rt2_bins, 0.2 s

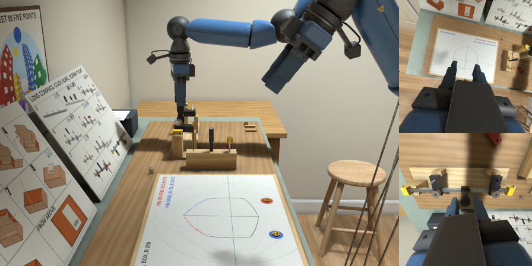R 670 -262 154, 1 0 -100, -18 98 0, 36. L 458 257 320, 59 0 -81, 0 -100 0, 40. Base. Camera 574 1010 475, 3 -95 -32, -100 -3 -1

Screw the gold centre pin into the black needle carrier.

0 126 131 152 128 128 139 168 128 128 128 128 128 128 147 128 128 128
